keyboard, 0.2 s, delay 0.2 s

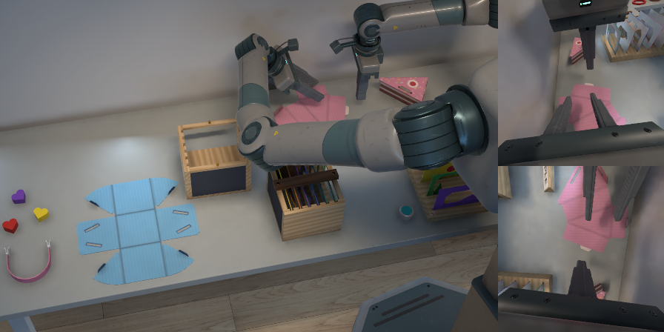R 315 1587 1469, 3 100 -4, -11 4 99, 0. L 191 1582 1482, 68 71 16, 23 0 -97, 46. Base. Camera 1658, 0 79 61, 100 0 0

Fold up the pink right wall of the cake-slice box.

L> f1 w1
